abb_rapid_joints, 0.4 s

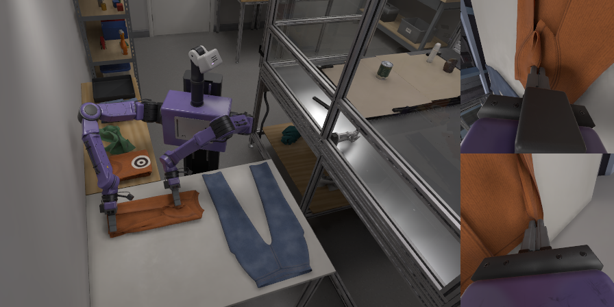R joints 121 54 37 104 57 25 -50, 629 -265 28, 67 23 -71, 64 30 70, 4. L joints 128 -13 54 108 -70 -87 76, 445 -19 32, 63 31 -71, -64 -31 -70, 4. Torso joints 625. Base. Camera 1378 251 1329, -71 -3 -70, -12 99 7
T_ROB_R: MoveAbsJ [120.8,54.4,37.4,103.9,57.0,25.5,-50.3], vmax, fine, tool0;
T_ROB_R: g_MoveTo 4.3;
T_ROB_L: MoveAbsJ [127.6,-13.4,53.6,107.6,-70.0,-86.7,76.4], vmax, fine, tool0;
T_ROB_L: g_MoveTo 4.0;
Set_torso [625.0];
Set_base [0.0,0.0,0.0];

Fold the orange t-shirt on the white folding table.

T_ROB_R: MoveAbsJ [121.5,56.1,36.9,105.7,54.4,26.4,-49.5], vmax, fine, tool0;
T_ROB_R: g_MoveTo 18.3;
T_ROB_L: MoveAbsJ [127.2,-13.8,55.3,108.5,-69.4,-88.7,78.9], vmax, fine, tool0;
T_ROB_L: g_MoveTo 18.1;
Set_torso [624.0];
